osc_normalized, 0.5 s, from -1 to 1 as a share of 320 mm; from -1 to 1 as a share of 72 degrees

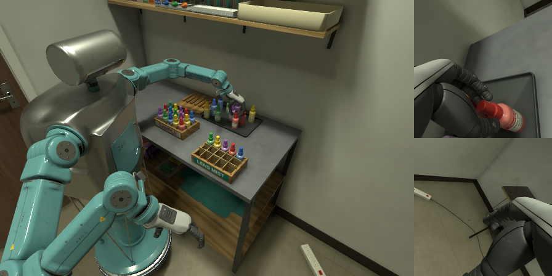R 439 -348 187, 0 0 -100, 100 0 0, 96, tips 15 -12 123, 21 106 124, 4 106 125. L 574 434 103, 0 0 -100, -99 -10 0, 27, tips 15 -26 124, 24 -68 125, 7 -68 126. Base. Camera 548 -621 752, -10 78 -62, 99 14 1

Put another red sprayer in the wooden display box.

[0.000, 0.000, 0.000, 0.000, 0.000, 0.000, -1.00, 0.000, 0.000, 0.000, 0.000, 0.000, 0.000, 0.000, 0.000, 0.000, 0.001, 0.001, -0.040, 0.000, 0.000, 0.000, 0.57, 0.001, -0.013, 0.003, 0.000, 0.016, 0.000, 0.000, 0.019, 0.000, 0.000, 0.000, 0.000]
